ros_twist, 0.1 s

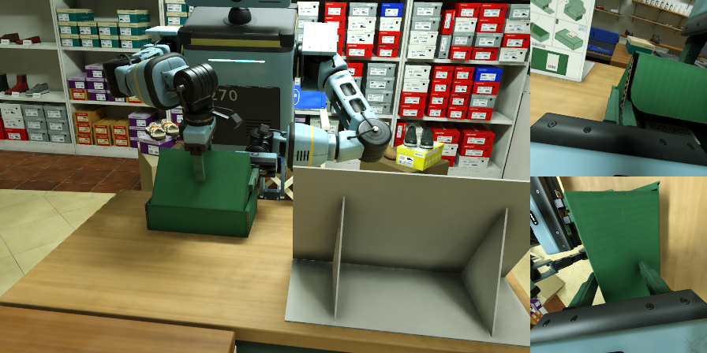R 530 -12 140, -22 0 -98, 98 0 -22, 71. L 528 94 98, 98 -2 -20, -2 -100 -1, 2. Base. Camera 1448 227 494, -92 -9 -37, -11 99 2

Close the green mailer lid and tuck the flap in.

right_twist: {linear: {x: -0.002, y: 0.006, z: 0.006}, angular: {x: 0.00, y: 0.00, z: 0.00}}
right_gripper: {position: 0.071}
left_twist: {linear: {x: -0.005, y: 0.000, z: -0.005}, angular: {x: 0.00, y: -0.03, z: -0.01}}
left_gripper: {position: 0.017}
cmd_vel: {linear: {x: 0.000, y: 0.000}, angular: {z: 0.00}}
